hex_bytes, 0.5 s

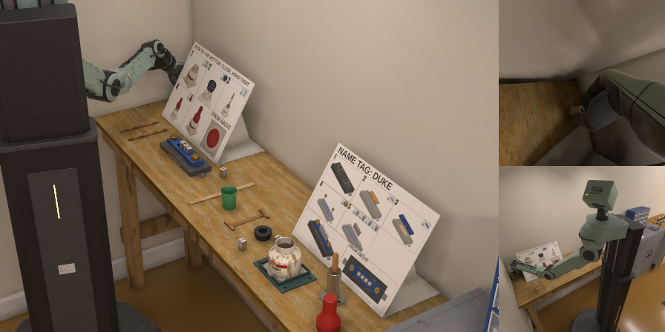R -231 1333 2740, 38 91 -16, 38 0 92, 6, tips 19 38 148, 21 72 150, 8 53 90, -13 48 79. Base. Camera 1366, 0 52 86, 100 0 0

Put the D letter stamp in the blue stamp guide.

800800800800800800FFF80D8A47D081C7727C28017FF7B58008027C2800800800
